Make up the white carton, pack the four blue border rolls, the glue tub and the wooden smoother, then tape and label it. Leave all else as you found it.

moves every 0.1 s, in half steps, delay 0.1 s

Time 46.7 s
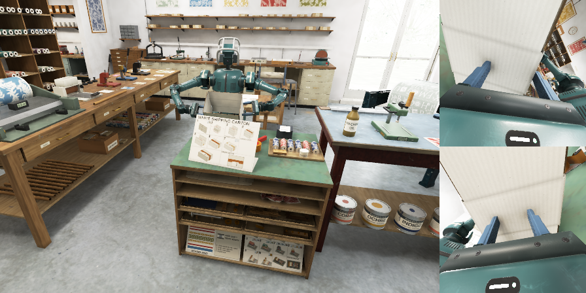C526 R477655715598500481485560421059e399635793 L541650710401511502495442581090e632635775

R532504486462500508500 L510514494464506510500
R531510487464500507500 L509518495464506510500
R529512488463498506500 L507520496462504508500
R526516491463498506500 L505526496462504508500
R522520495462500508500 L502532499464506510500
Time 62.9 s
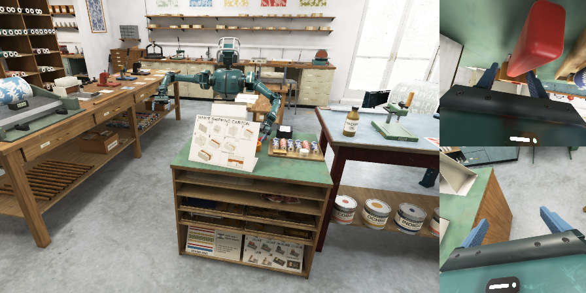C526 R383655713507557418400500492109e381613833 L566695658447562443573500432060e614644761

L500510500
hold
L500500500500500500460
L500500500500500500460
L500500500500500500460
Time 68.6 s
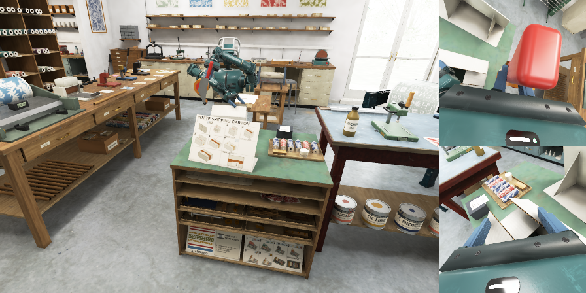C526 R537640700565548441433500426091e440590771 L473592701471576442404475515022e555580755

R499542498497514497500 L480548517497500481500
R500546497499514498500 L480554517499500480500
R498550494499514498500 L480554517497500481500
R496550495499512498500 L483554514497500481500
R496548498500512500500e502548493 L488556513497500481500
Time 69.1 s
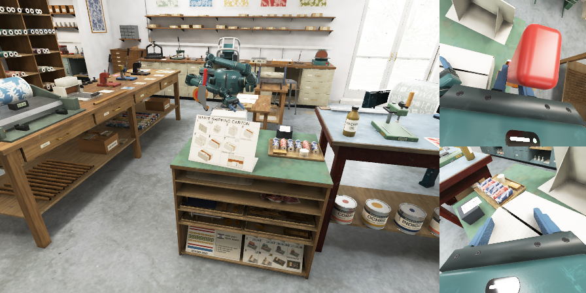C526 R537649700560543433425500433084e437609767 L468607706486579440401494515022e546583756

R497536497 L496558511498500486500
R500528500504504502500 L508556506498500491500
L517542501499500496500
L521524497
L523508493502500499500
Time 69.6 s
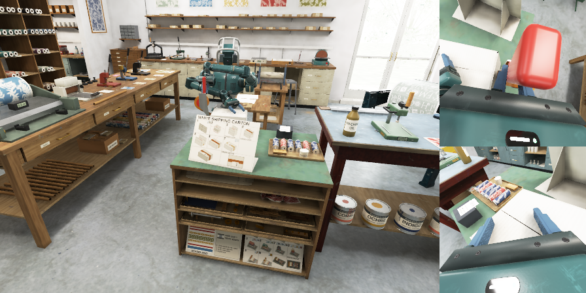C526 R537650700558541430423500436084e437613766 L470620708493579438401503515022e548587753

L523500493
L519498494
hold
hold
L509500495
hold
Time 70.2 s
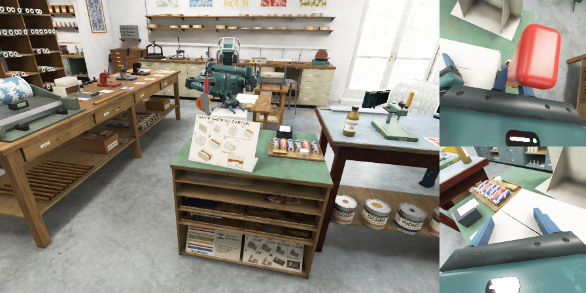C526 R537650700558541430423500436084e437613766 L472620708490579439401500515022e551587752

R499526498 L509486495
L509468495
R499524498 L510456497
R499522498 L510454497
L509458495
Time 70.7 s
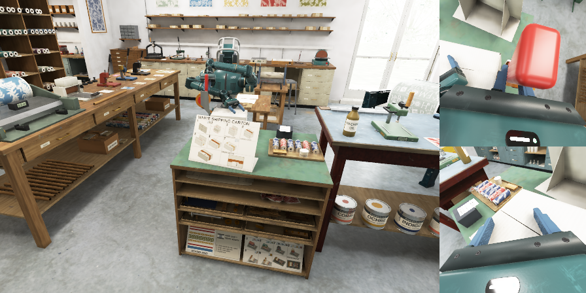C526 R537650700558541430423500436084e437612766 L472612708490579440401500515022e550584754

R499522498505502503500 L509460495
L515472495
L516486497
L517492496498500501500
L522496495501500504500
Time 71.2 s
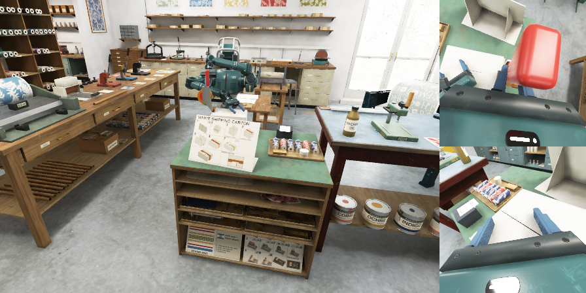C526 R537650700558541430423500436084e437612766 L476606707493579439401504515022e551581755

L523498496502500506500
L523500496501500504500
L515498495500500503500
hold
hold
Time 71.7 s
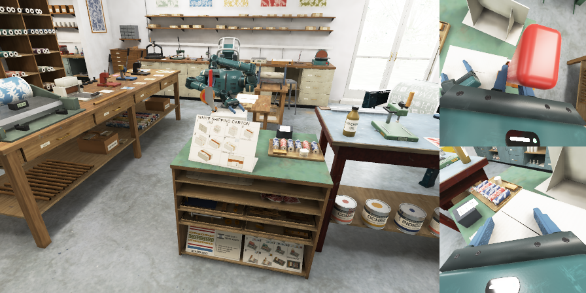C526 R537650700558541430423500436084e437612766 L480606706491579439401500515022e557582754

hold
L502500499
L502502499
L500508497
L500510497
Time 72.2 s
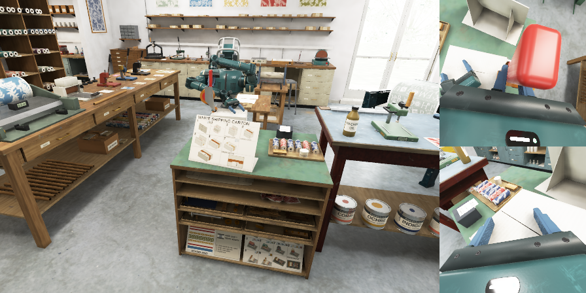C526 R537650700558541430423500436084e437612766 L480606706491579439401501515022e557582753

hold
hold
hold
R493498511508510506476 L519506494502500506500
R488478526512520508500 L532506491502500509500
R482472544510528505500e504460505 L526506494
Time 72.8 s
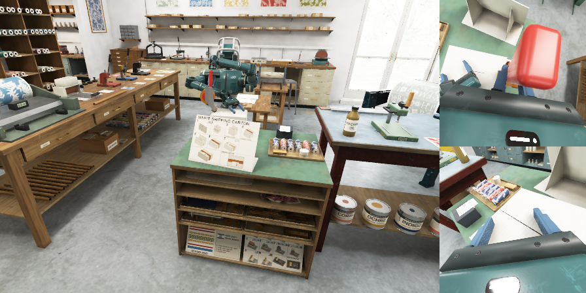C526 R536649702553545428420500440076e437609767 L482606706489578439401498515022e562582752

R471486562507532505500e501472504
R468498561504532502500e501486502 L500508500
R475510551504526502500
R488528529503514503500
R495540510501506502500 L506508498503500503500
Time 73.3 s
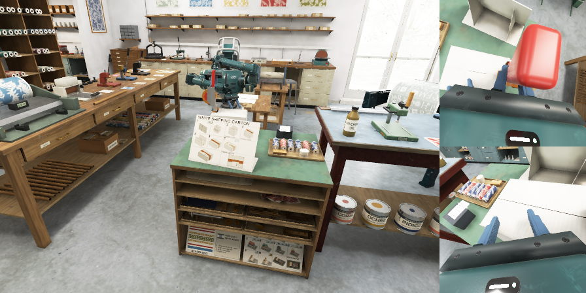C526 R530648717533549420407500462060e438606767 L485606706488578439401497515022e563582752

R497530500 L533508493503500510500
L566508488504500517500
L585510483505500522500
L587510481505500522500
L585512483504500520500
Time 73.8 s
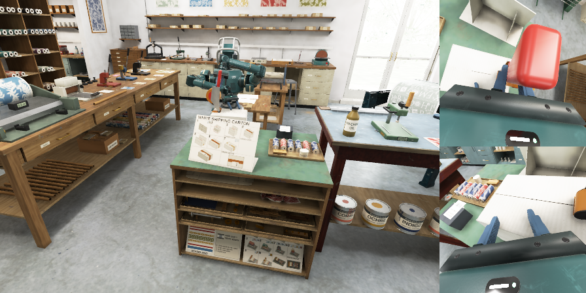C526 R530651717532548418407500464060e439608766 L499606704477577441403482515022e585587750

L585512483506500519500
L585516483506500519500
L584520484504500517500e589536527
L584524484504498517500
L584528484506500516500
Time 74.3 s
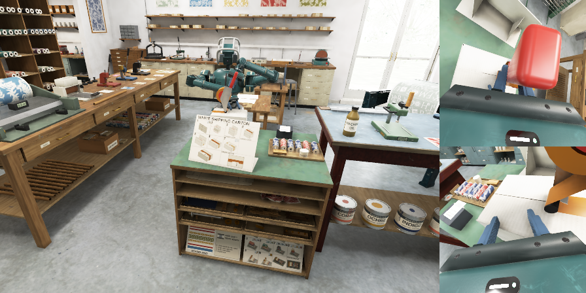C526 R529651717532547418407500464060e438608766 L521606700460572443409461515022e610598757

L585532483505500515500
L585534483503500513500
L584534484505500512500
L585534483506500510500
L585534483505500509500
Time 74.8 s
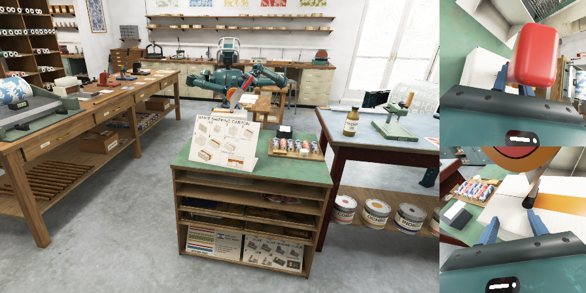C526 R529651717532547418407500464060e438608766 L543610697444562445421440513022e629610769

L585534483505500509500
L585532483506500510500
L585532483505500512500
L584530484503500510500
L581526484505500509500
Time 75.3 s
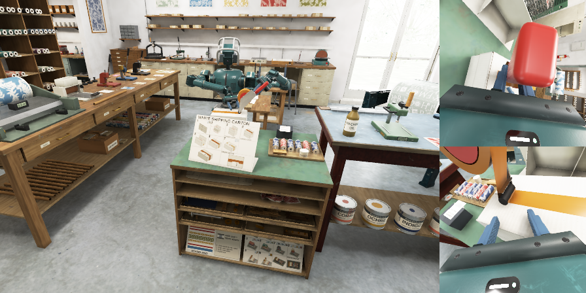C526 R530651717532547418407500464060e438608766 L566615693433552447434425511022e639617783

L565520487504500505500
L549514490503500500500
L536516493502500499500
L526522494502500499500
L513520494
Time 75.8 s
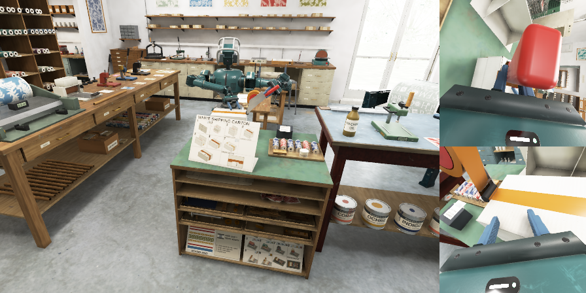C526 R530651717532547418407500464060e439608766 L580619691430549448438422510022e641618787

L506514498500500506500
L496514501501500507500
L487514500
L487508500
hold
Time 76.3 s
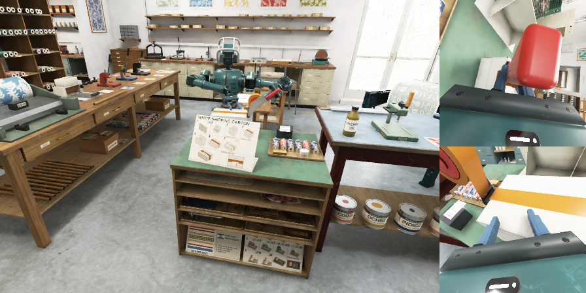C526 R530651717532548418407500464060e439608766 L581624691430549448439422509022e641619788

hold
hold
L492510499
L490524501
L490536501
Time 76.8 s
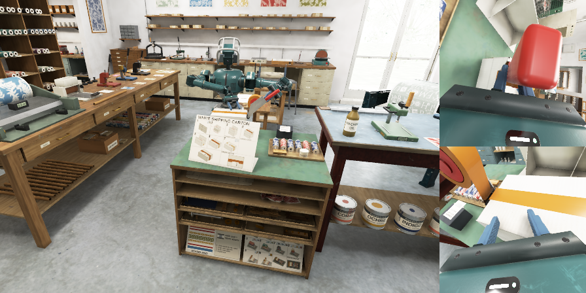C526 R530651717532548418407500464060e439608766 L580627691430549448438422509022e642619788

L488536502
L483518501500502503500
L479496503500502497500
L476484502500502494500e497492487
L476484502499502493500e497490487
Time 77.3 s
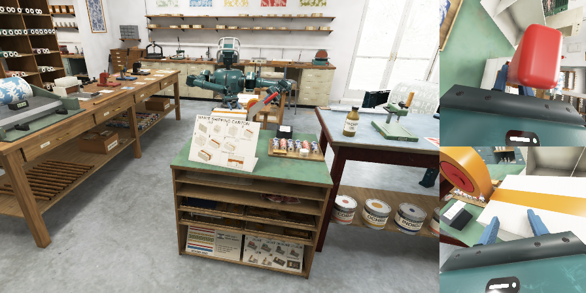C526 R530651717532548418407500464060e438608766 L578630691434554448433427510022e641619788

L477484501498502494500e494494487
L479484503499502493500e492496488
L480484501499500493500e492494488
L480482501499500493500e492494488
L482484500496502493500e492490488
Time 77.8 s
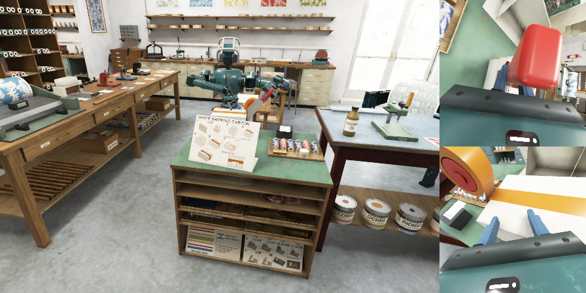C526 R530651717532547418407500464060e439608766 L573627692441561447424436511022e639617784

L483484501498502494500e494490490
L490488501499500498500e496496493
L494496500
hold
hold
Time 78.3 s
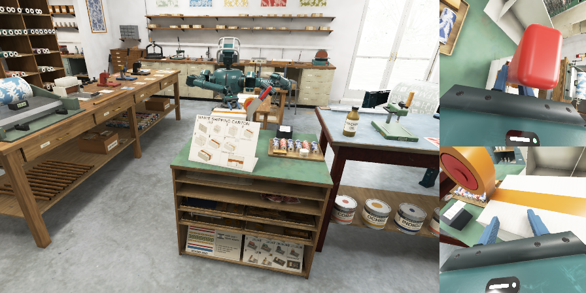C526 R530651717532548418407500464060e439608766 L571625692445564446420441512022e639616782

hold
R497480500 L506472495500500497500
R493442501508502501500e491456511 L514444488498500491500
R475430508513506491500e469456519 L511424488497498490500
R454456523526510481500e444478524 L499416496497498490500
R432484532536514472500e424498531 L483412499499498490500
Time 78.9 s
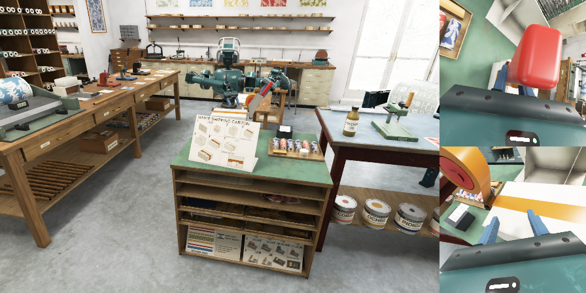C526 R526641718532553422406507467060e432601770 L573613690450567445416447512022e634611776

R418502536541518465500 L471414503502498493500
R413510540545520464500 L457442518510494499500
R413510540545520464500 L446478533522490505500
R413510540545520464500e411528565 L435514545532486507500
R414510542545520464500e418526573 L425538554538482510500
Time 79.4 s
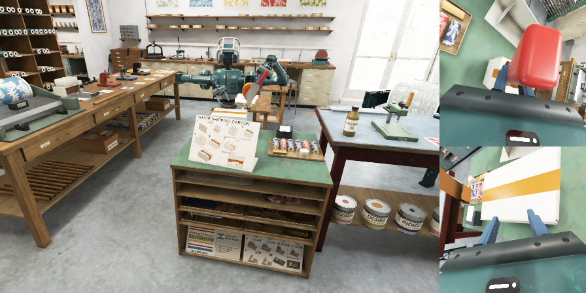C526 R503641728540570441411546494060e406607784 L562599695455575452414449502022e625603767

R416508540547522463500e424528578 L422550559540482513500
R415508539547522463500 L421552562543482513500
R417506529547520463500 L421548562544482512500e477496480
R416506519548520461540 L421548562544482512500
R421504507547520463540 L421546562543480513500
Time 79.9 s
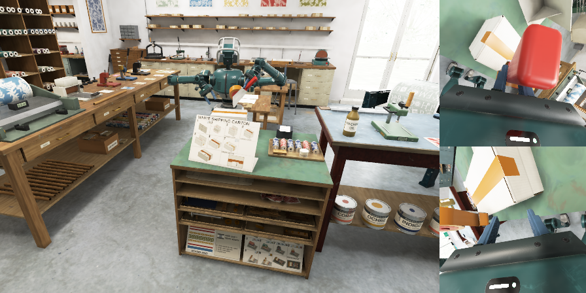C526 R480642738557574464435567536060e389615805 L540612712453585476422447466022e620603762

R428504499547520465540 L423546561543480513500
R431500488544520465538 L422546559543482513500
R434500478544518465500 L420546560543482513500
R436498471544518465500 L420542560543482513500
R436498468545520464500 L420542560543482513500
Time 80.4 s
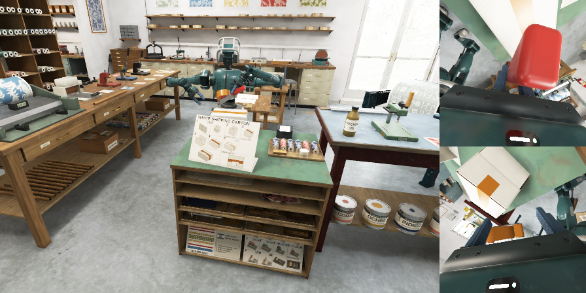C526 R460642734576563482468559574103e386621811 L518626728446584501437460433022e612607755

R436496465545520464500 L422544559543482513500
R435496464545520464500 L422542559543482513500e466526479
R433496462545522464500 L422544556543482513500e465526480
R432496461544522465500 L426546552540482513500
R432496461544520465500 L439556542533482514500
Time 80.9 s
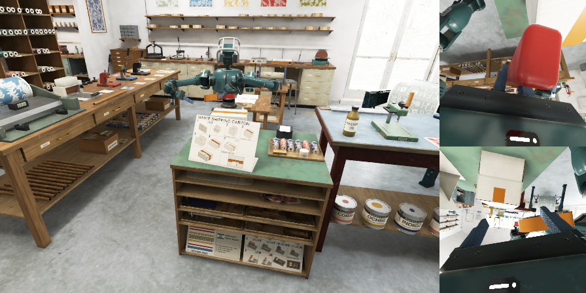C526 R441641724591539488501526597110e389626805 L496639744435573523454487412022e603614749

R436496462542518466500 L454566532523482512500
R461496476526512478500 L470580520516482510500
L482588507509482508500
L494598500505480506500
L499602496501480504500
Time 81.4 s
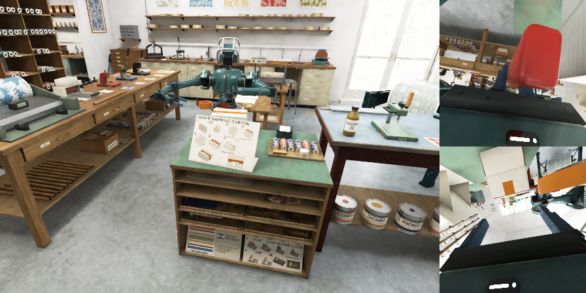C526 R431640718596524486514500599110e393628799 L486661751426563522471500404022e602626749

L500604494498480504500
L502602496498482504500
L502596496498484504500
L500584497498486504500e495536507
L500566497500492503500e494530505
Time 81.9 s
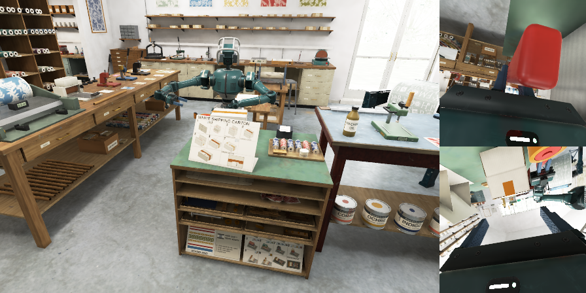C526 R431640718596524486514500599110e393627799 L486689750422562509489500401022e602637751

L502544499
L502520499
hold
hold
hold
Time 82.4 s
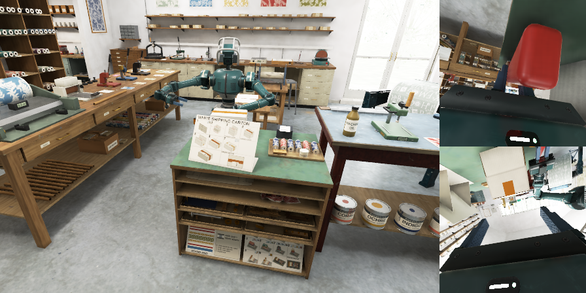C526 R431640718596524486514500599110e393628799 L486697750421561507491501400022e601641752

L500498500500500503500
hold
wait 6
L500500500500500500536
hold
hold
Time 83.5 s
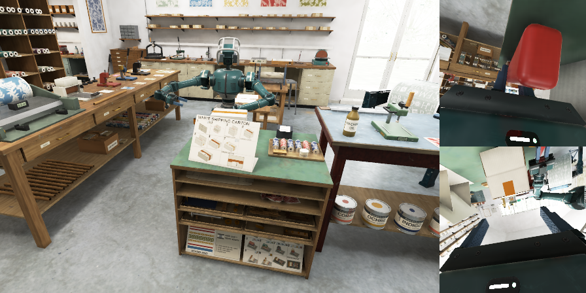C526 R431640718596524486514500599110e393628799 L486697749422562507491501400026e601641752

hold
hold
hold
hold
hold
